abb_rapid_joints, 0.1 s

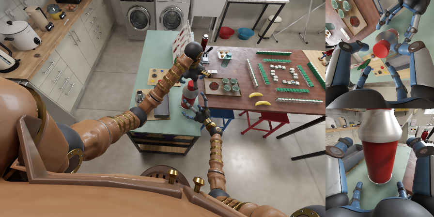R joints 26 -2 -26 78 94 -42 32, 706 -45 98, 74 66 -14, 40 -59 -70, 192, tips 0 -106 179, 106 0 179, 0 106 179, -106 0 179. L joints 3 33 -31 100 14 -109 59, 737 4 325, 31 -11 -94, -87 -44 -24, 90, tips 0 55 179, 55 0 179, 0 -54 179, -55 0 179. Torso joints 553. Base. Head 16 59. Camera 101 18 981, 49 14 -86, 28 -96 0
T_ROB_R: MoveAbsJ [26.0,-2.2,-25.8,77.6,93.5,-41.6,32.0], vmax, fine, tool0;
T_ROB_R: g_MoveTo 191.8;
T_ROB_R: Set_thumb [0.0,-105.6,178.9];
T_ROB_R: Set_index [105.8,0.0,178.7];
T_ROB_R: Set_middle [0.0,105.7,178.7];
T_ROB_R: Set_ring [-105.8,0.0,178.6];
T_ROB_L: MoveAbsJ [3.0,32.7,-31.0,100.5,14.5,-108.6,58.9], vmax, fine, tool0;
T_ROB_L: g_MoveTo 89.7;
T_ROB_L: Set_thumb [0.0,54.9,179.0];
T_ROB_L: Set_index [54.6,0.0,179.1];
T_ROB_L: Set_middle [0.0,-54.4,178.7];
T_ROB_L: Set_ring [-54.6,0.0,179.1];
Set_torso [552.6];
Set_base [0.0,0.0,0.0];
Set_head [16.4,59.4];

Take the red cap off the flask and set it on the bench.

T_ROB_R: MoveAbsJ [23.5,1.2,-28.3,73.8,97.4,-37.1,30.3], vmax, fine, tool0;
T_ROB_R: g_MoveTo 192.0;
T_ROB_R: Set_index [106.0,0.0,178.6];
T_ROB_R: Set_middle [0.0,106.1,178.6];
T_ROB_R: Set_ring [-106.1,0.0,178.6];
T_ROB_L: g_MoveTo 90.0;
T_ROB_L: Set_thumb [0.0,55.7,179.1];
T_ROB_L: Set_index [55.0,0.0,179.2];
T_ROB_L: Set_middle [0.0,-54.8,179.0];
T_ROB_L: Set_ring [-55.0,0.0,179.2];
Set_base [0.0,0.1,0.0];
